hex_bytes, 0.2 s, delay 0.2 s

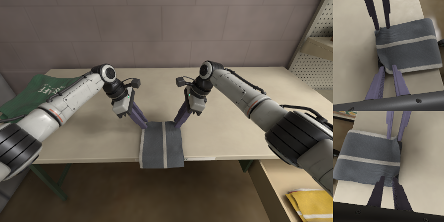R 47 475 493, -38 92 5, -3 -7 100, 22. L -96 476 489, 41 91 8, 3 8 -100, 22. Base. Head 0 40. Camera 1334, 0 64 77, 100 0 0

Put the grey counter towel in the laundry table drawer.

7FF8517967E67FF7F6D3880C7A878F800800800D48800800800800800
